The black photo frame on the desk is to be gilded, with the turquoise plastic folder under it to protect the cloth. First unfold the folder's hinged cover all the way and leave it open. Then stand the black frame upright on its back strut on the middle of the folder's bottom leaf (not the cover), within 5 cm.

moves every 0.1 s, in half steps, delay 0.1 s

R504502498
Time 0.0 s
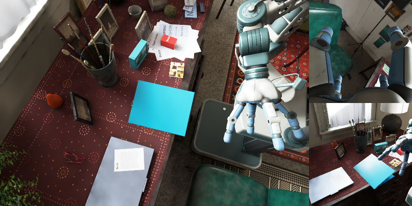C568 R576626278510538408402519497160t500407658i593500658m500593658r407500658e620581375

R501504497
R490508502502504499500
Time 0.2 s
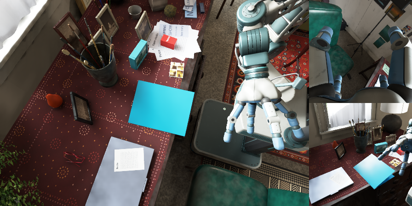C568 R576626278510539408402519497160t500407658i593500658m500593658r407500658e620581375

R471516508504508498500
R450526515506514498500
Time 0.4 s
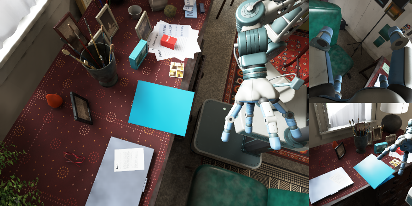C568 R573628279508540409402519500160t500407658i593500658m500593658r407500658e619581375

R430536524506518498500
R413544536507522497500
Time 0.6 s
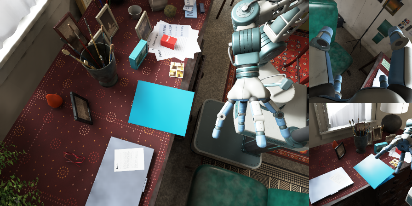C568 R565631282502541409402521507160t500407658i593500658m500593658r407500658e617580374

R398554551511528495500
R390562567512532493500e435502485
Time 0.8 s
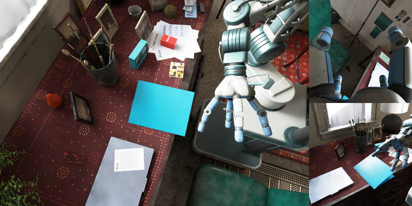C568 R554637288494545411404522517160t500407658i593500658m500593658r407500658e612580373

R390570583511534491500e427504488
R391576595510538489500e422506497
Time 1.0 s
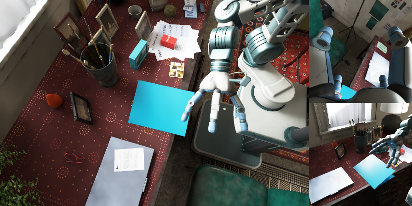C568 R541644297485548414408525529160t500407658i593500658m500593658r407500658e607580371

R398580612512540488500e421508508
R410582624511540486500e420512517
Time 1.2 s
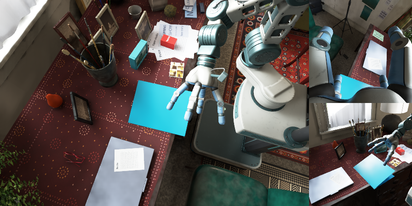C568 R532651306478551417412527540160t500407658i593500658m500593658r407500658e604581371

R424586631511538484500e422516525
R441586635511538484500e427520534
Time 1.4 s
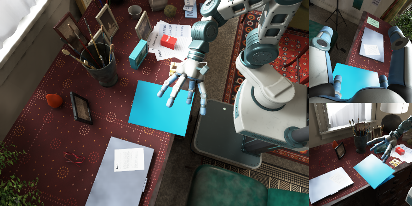C568 R523660320470556423421530553160t500407658i593500658m500593658r407500658e598581373

R460582633508538483500e435520541
R477578628505536482500e441522545
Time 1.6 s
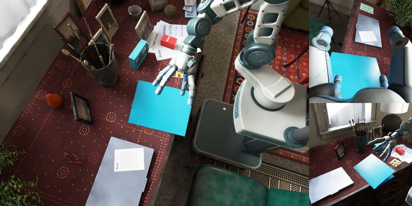C568 R516669335463560429430533564160t500407658i593500658m500593658r407500658e592583376

R492574617504532483500e448524546
R504568605503530486500e459526546
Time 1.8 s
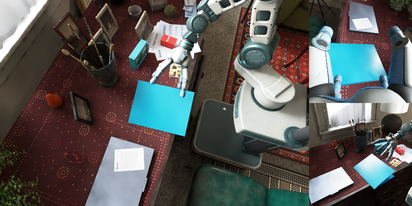C568 R514679352458564436444537574160t500407658i593500658m500593658r407500658e586585383

R516558591501526487500e467524545
R520550576501524487500e474522540
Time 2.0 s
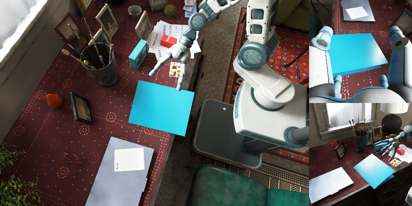C568 R515684360455565439451539578160t500407658i593500658m500593658r407500658e585586386

R519542559500520489500e477522536
R518534547501514493500e480520530
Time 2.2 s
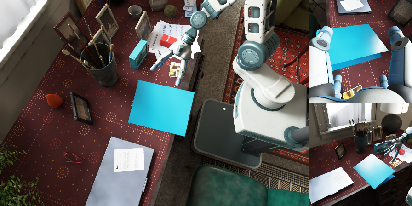C568 R517689368453567442460542581160t500407658i593500658m500593658r407500658e584588390

R516524532500510496500e482518523
R512514519500506496500
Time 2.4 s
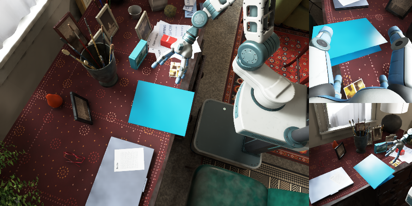C568 R519692373452568445464543583160t500407658i593500658m500593658r407500658e584589393

R507508506
R503502501500502500500
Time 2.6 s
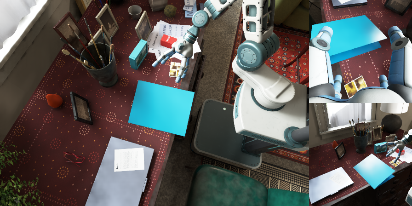C568 R519694374452569445466543584160t500407658i593500658m500593658r407500658e584590394

R502500499
hold
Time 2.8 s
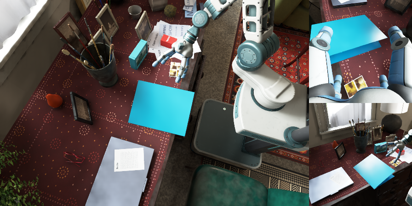C568 R519694374451568445467543584160t500407658i593500658m500593658r407500658e584590394

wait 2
R504502498
R506502498
hold
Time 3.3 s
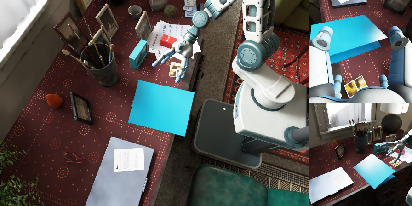C568 R519694374451568445467543584160t500407658i593500658m500593658r407500658e584590395

hold
R504500498
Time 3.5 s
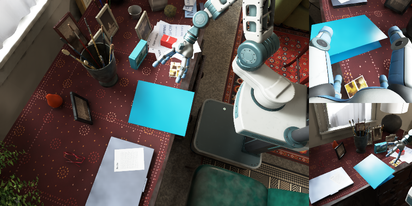C568 R520694374451568445467543584160t500407658i593500658m500593658r407500658e584590395

hold
R502504495t500508500i492500500m500492500r508500500
R496514486t500512500i488500500m500488500r512500500
R490526476500498500500t500511500i489500500m500489500r511500500
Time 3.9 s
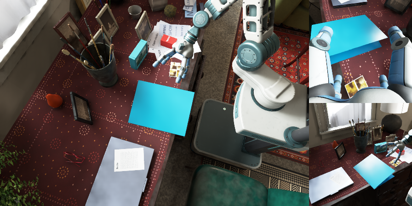C568 R520694374451568445467543584160t500408658i592500658m500592658r408500658e584590394

R486536467t500511499i490500499m500490499r510500499
R481542462t500511500i489500500m500489500r511500500
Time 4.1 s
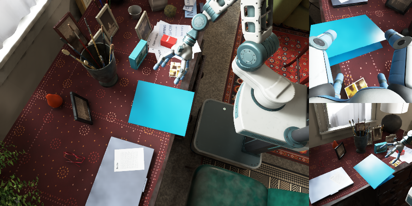C568 R518698371452568445466544583144t500419658i582500658m500582658r418500658e579593395

R481542460t500511500i489500500m500489500r511500500
R481538462t500512500i489500500m500488500r511500500
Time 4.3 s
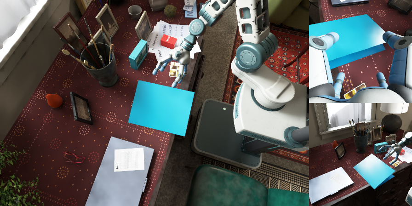C568 R516701367452568445466544583134t500424657i577500658m500577658r423500658e576594395

R481530462t500511500i489500500m500489500r511500500
R482522464t500511500i489500500m500489500r511500500
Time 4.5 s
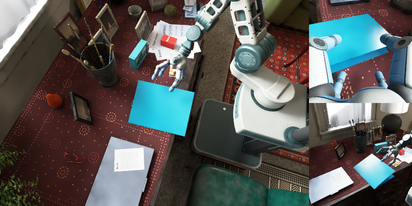C568 R514705363452568445466544583121t500431658i571500658m500571658r429500658e571597395

R486516469t500512500i489500500m500489500r511500500
R490512476t500512500i489500500m500489500r511500500
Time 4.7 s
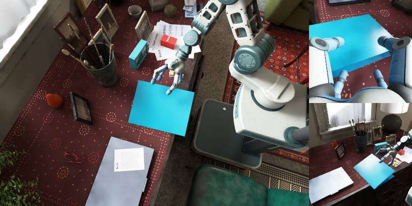C568 R511708359452568445466544583104t500440658i563500658m500563658r437500658e566599393

R492508482t500512500i489500500m500489500r511500500
R494506487t500512500i488500500m500488500r512500500
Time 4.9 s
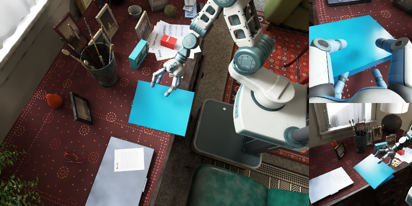C568 R510709357452568445466544583093t500446658i558500658m500558658r442500658e565599392

Rt500505500i488500500m500488500r512500500
Rt500506500i494500500m500494500r506500500
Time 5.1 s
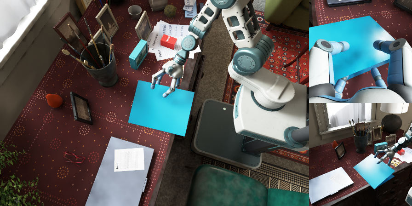C568 R509710355452568445466544583080t500453658i552500658m500552658r448500658e564600391

R504500498t500503500i494500500m500494500r506500500
Rt500506499i492500498m500492498r508500498
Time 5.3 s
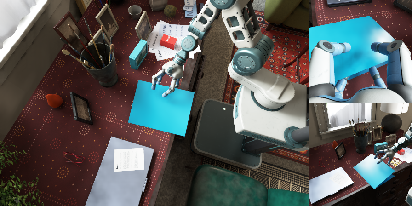C568 R509710355452568445466544583070t500457658i546500658m500545658r454500658e563600391

Rt500506500i494500500m500494500r506500500
Ri495500500m500495500r505500500
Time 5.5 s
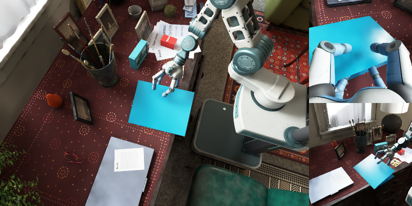C568 R509710355452568445466544584062t500460657i541500657m500541657r459500657e563600391

Rt500504500i496500500m500496500r504500500
Rt500505500i495500500m500495500r505500500
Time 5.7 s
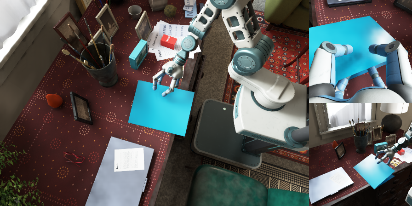C568 R509710355452568445466544584056t500464658i538500657m500538657r462500657e563600391

Rt500505500i495500500m500495500r505500500
Rt500505500i495500500m500495500r505500500
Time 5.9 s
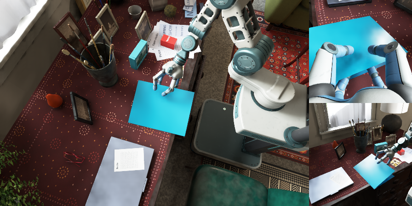C568 R509710355452568445466544583049t500467658i535500657m500535657r465500657e563600391

Rt500505500i495500500m500495500r505500500
Rt500505500i495500500m500495500r505500500
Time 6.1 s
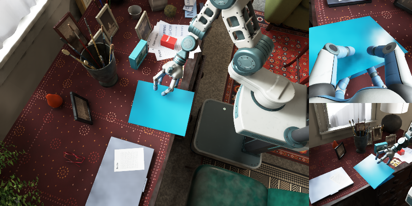C568 R509710355452568445466544583045t500469657i533500657m500533657r467500657e563600391

Rt500505500i495500500m500495500r505500500
Rt500505500i495500500m500495500r505500500
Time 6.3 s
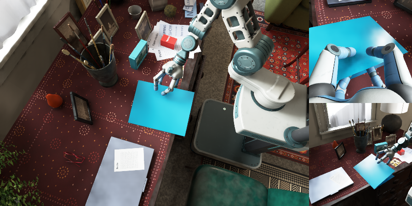C568 R509710355452568445466544584039t500472658i531500657m500530657r469500657e563600391

Rt500505500i495500500m500495500r505500500
Rt500505500i495500500m500495500r505500500
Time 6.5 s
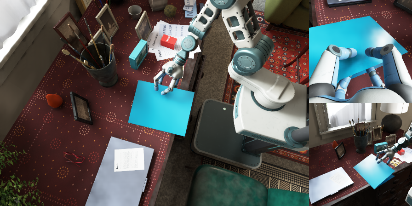C568 R509710355452568445466544584033t500475658i528500657m500527657r472500657e563600391

Rt500505500i495500500m500495500r505500500
Rt500505500i495500500m500495500r505500500
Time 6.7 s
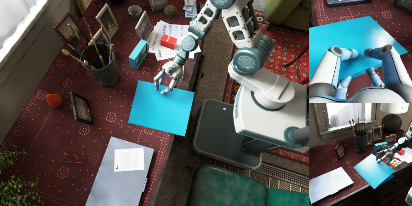C568 R509710355452568445466544583027t500478658i525500657m500525657r475500657e563600391

Rt500505500i495500500m500495500r505500500
Rt500505500i495500500m500495500r505500500
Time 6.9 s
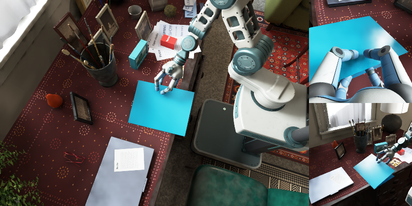C568 R509710355452568445466544583021t500481658i522500657m500522657r478500657e563600391

Rt500505500i495500500m500495500r505500500
Rt500505500i495500500m500495500r505500500
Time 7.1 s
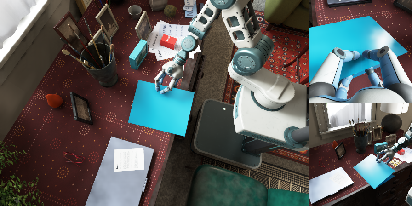C568 R509710355452568445466544584014t500485658i519500657m500518657r481500658e563600391

Rt500505500i495500500m500495500r502500500
Rt500500499i495500500m500495500r499500500
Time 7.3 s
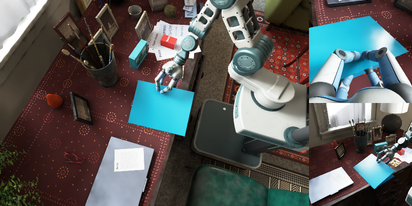C568 R509710355452568445466544583010t500487658i516500657m500516658r482500658e564600391

Rt500500499i495500500m500500499
Ri495500500m500500499
Rt500510495i488500493m500486493r515500493
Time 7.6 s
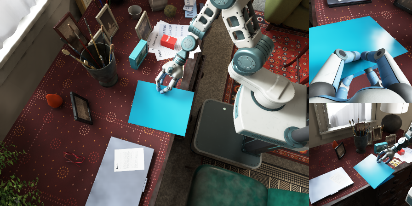C568 R509710355452568445466544583010t500486658i513500658m500516658r481500658e564600391

Rt500521488i472500480m500469481r531500481
Rt500529480i460500465m500457466r543500467
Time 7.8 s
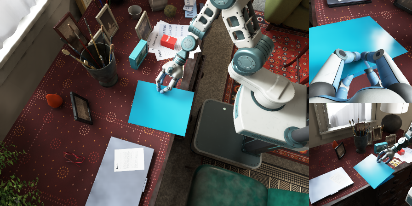C568 R509710355452568445466544583008t500488657i512500658m500515657r484500657e563600391

Rt500529480i460500465m500458465
R503502501505500496500r539500469
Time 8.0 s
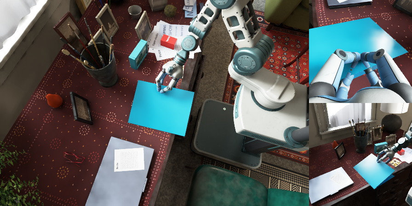C568 R509709355451567444465544583005t500489656i511500657m500513657r486500656e564600392

R503492497511500495500i461500466
R502478488517498495500i462500467
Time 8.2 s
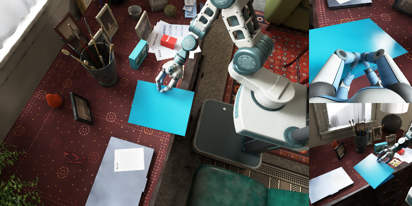C568 R508708355451567444465544583004t500490656i511500656m500513657r486500656e564600392

R499458477525498493500
R496442467532498493500
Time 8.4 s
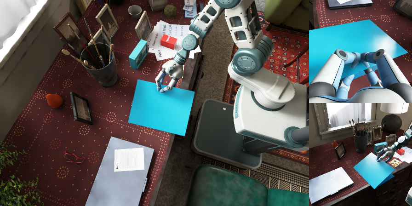C568 R508705353452570447464540585004t500490656i510500656m500513657r487500656e565597388

R494434455536498493500
R490434448539496494500
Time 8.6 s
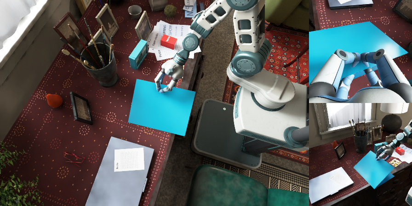C568 R507696349454577457464528589003t500490656i510500656m500512656r487500656e575585370

R489438444539496494500
R488444442538498492500i463500469m501460466r536500471
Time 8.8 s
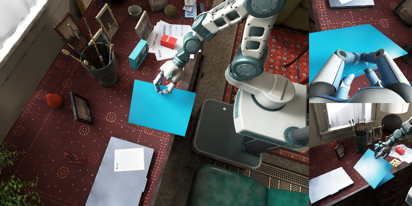C568 R506691344455582464463520591002t500490656i510500655m500511656r488500655e579583363

R487452440538498492500
R486458438538498492500
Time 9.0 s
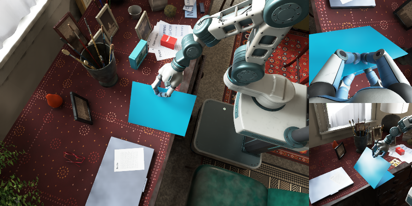C568 R504684337458588477462507592001t500491656i509500655m500511656r489500655e590580348

R487464436538500492500i463500468m501461466
R487468434536500493500m501461467
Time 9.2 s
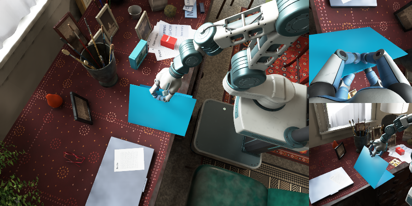C568 R503681333460590485462499593001t500491656i509500655m500511656r489500655e591580344

R485474430536498493500m501461467
R485480430536498493500m502461466r534499472
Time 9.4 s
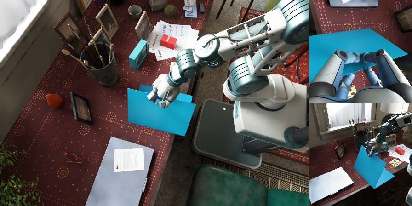C568 R501677325463593499461486591001t500491656i509500655m500510656r489500655e590580335

R486484428536500493500t501527481m502462467
R488490431534500492500t501527481m502462467r534499473
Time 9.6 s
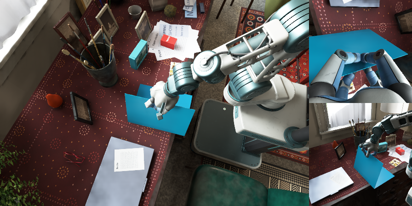C568 R499675318466593510460476589000t500491656i509500655m500510656r489500655e586580327

R491494445526498495500t501526481m502462467r534499473
R495498463518498497500t501526481i463500467m502462467r533499473
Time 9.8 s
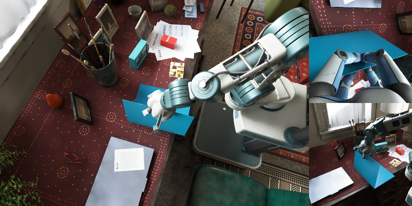C568 R498674312468593519459468586000t500491655i509500655m500510656r489500655e582581320

R500500480t501526481m502462467r533499473
R501500493504500500500t501526481m502462467r533499473
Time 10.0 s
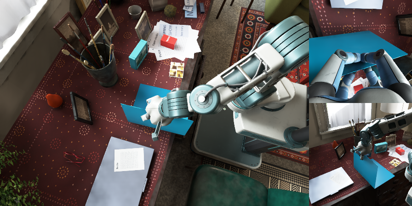C568 R497674310469592522458466584000t500491655i509500655m500510656r489500655e580582318

Rt501526481m502462467r533499474
Rt501526481m502462467r533499474
